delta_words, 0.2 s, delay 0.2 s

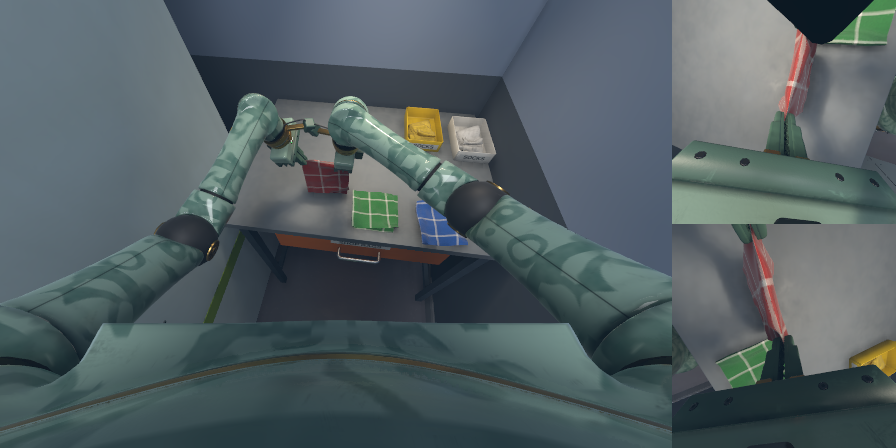R 25 486 482, -1 93 36, 13 -35 93, 4. L -100 484 497, 32 90 30, -12 35 -93, 3. Base. Head 0 60. Camera 1433, 0 87 50, 100 0 0

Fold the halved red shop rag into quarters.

R left 7 down 31 near 45 tipaway 4 close 4 L left 6 down 30 near 46 tipaway 4 close 2 B500500500
